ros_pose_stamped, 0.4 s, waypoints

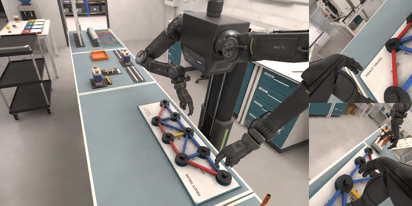R 157 47 143, 0 0 -100, -10 99 0, 65, tips 12 0 104, 20 78 105, 6 78 105, -8 34 55, -18 33 50. L 181 410 142, 0 0 -100, -98 20 0, 65, tips 12 0 105, 20 -78 106, 5 -78 105, -8 -34 55, -18 -33 50. Base. Camera 639 757 737, -33 -77 -55, -93 37 3
right_pose: {position: {x: 0.1566, y: 0.0473, z: 0.1431}, orientation: {x: 0.052, y: -0.999, z: 0.000, w: 0.001}}
right_gripper: {position: 0.0648}
right_thumb: {thumb_x: 0.0125, thumb_y: 0.0005, thumb_z: 0.1045}
right_index: {index_x: 0.0199, index_y: 0.0780, index_z: 0.1054}
right_middle: {middle_x: 0.0057, middle_y: 0.0778, middle_z: 0.1054}
right_ring: {ring_x: -0.0080, ring_y: 0.0336, ring_z: 0.0551}
right_little: {little_x: -0.0178, little_y: 0.0326, little_z: 0.0499}
left_pose: {position: {x: 0.1814, y: 0.4100, z: 0.1425}, orientation: {x: -0.633, y: 0.774, z: -0.001, w: 0.001}}
left_gripper: {position: 0.0654}
left_thumb: {thumb_x: 0.0125, thumb_y: -0.0001, thumb_z: 0.1047}
left_index: {index_x: 0.0198, index_y: -0.0782, index_z: 0.1057}
left_middle: {middle_x: 0.0053, middle_y: -0.0782, middle_z: 0.1051}
left_ring: {ring_x: -0.0082, ring_y: -0.0340, ring_z: 0.0553}
left_little: {little_x: -0.0179, little_y: -0.0328, little_z: 0.0498}
base: {forward: 0.0000, left: 0.0000, turn_left: 0.000}

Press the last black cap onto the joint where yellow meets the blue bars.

finished: true
